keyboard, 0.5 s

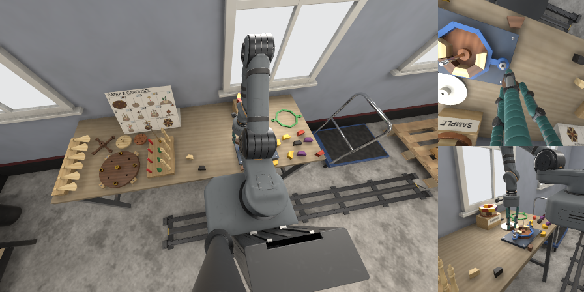R 120 803 452, 0 100 0, -37 0 -93, 38. Base. Camera 938, 0 89 46, 100 0 0

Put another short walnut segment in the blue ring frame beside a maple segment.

> d44 r1 s16 e6 x9
